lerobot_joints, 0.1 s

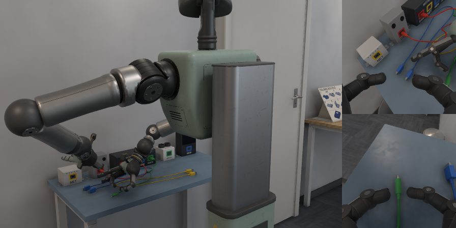R joints 56 15 -90 71 -40 14 113, 469 146 809, -17 75 -64, 93 34 15, 22, tips 0 -21 129, 23 103 129, 0 18 130, -23 102 129. L joints 31 80 -73 125 3 -21 131, 514 249 935, 72 -41 -56, -66 -66 -37, 36, tips 0 28 129, 23 -100 131, 0 -26 130, -23 -103 129. Torso joints 798. Base. Camera -818 795 1423, 79 -58 -20, -59 -80 -1
{"right_j1.pos": 56.0, "right_j2.pos": 15.0, "right_j3.pos": -90.1, "right_j4.pos": 71.0, "right_j5.pos": -39.8, "right_j6.pos": 14.1, "right_j7.pos": 113.2, "right_grip.pos": 18, "right_thumb_x.pos": 0.0, "right_thumb_y.pos": -21.4, "right_thumb_z.pos": 128.6, "right_index_x.pos": 23.0, "right_index_y.pos": 102.5, "right_index_z.pos": 129.0, "right_middle_x.pos": 0.0, "right_middle_y.pos": 18.5, "right_middle_z.pos": 130.5, "right_ring_x.pos": -23.0, "right_ring_y.pos": 102.3, "right_ring_z.pos": 129.3, "left_j1.pos": 31.4, "left_j2.pos": 79.6, "left_j3.pos": -72.9, "left_j4.pos": 124.8, "left_j5.pos": 2.5, "left_j6.pos": -20.7, "left_j7.pos": 130.7, "left_grip.pos": 29, "left_thumb_x.pos": 0.0, "left_thumb_y.pos": 28.0, "left_thumb_z.pos": 129.0, "left_index_x.pos": 23.0, "left_index_y.pos": -100.5, "left_index_z.pos": 131.1, "left_middle_x.pos": 0.0, "left_middle_y.pos": -26.1, "left_middle_z.pos": 130.4, "left_ring_x.pos": -23.0, "left_ring_y.pos": -102.8, "left_ring_z.pos": 129.0, "t1.pos": 798.2, "forward.pos": 0.0, "left.pos": 0.0, "turn_left.pos": 0.0}

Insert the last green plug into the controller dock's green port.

{"right_j1.pos": 55.9, "right_j2.pos": 14.7, "right_j3.pos": -90.2, "right_j4.pos": 70.2, "right_j5.pos": -39.8, "right_j6.pos": 14.4, "right_j7.pos": 112.9, "right_grip.pos": 18, "right_thumb_x.pos": 0.0, "right_thumb_y.pos": -21.1, "right_thumb_z.pos": 128.0, "right_index_x.pos": 23.0, "right_index_y.pos": 102.8, "right_index_z.pos": 128.8, "right_middle_x.pos": 0.0, "right_middle_y.pos": 18.8, "right_middle_z.pos": 130.6, "right_ring_x.pos": -23.0, "right_ring_y.pos": 102.4, "right_ring_z.pos": 129.2, "left_j1.pos": 31.4, "left_j2.pos": 79.6, "left_j3.pos": -72.9, "left_j4.pos": 124.8, "left_j5.pos": 2.5, "left_j6.pos": -20.6, "left_j7.pos": 130.8, "left_grip.pos": 29, "left_thumb_x.pos": 0.0, "left_thumb_y.pos": 27.9, "left_thumb_z.pos": 129.0, "left_index_x.pos": 23.0, "left_index_y.pos": -103.1, "left_index_z.pos": 128.5, "left_middle_x.pos": 0.0, "left_middle_y.pos": -25.3, "left_middle_z.pos": 130.3, "left_ring_x.pos": -23.0, "left_ring_y.pos": -102.0, "left_ring_z.pos": 129.5, "t1.pos": 798.2, "forward.pos": -0.1, "left.pos": 0.0, "turn_left.pos": 0.0}
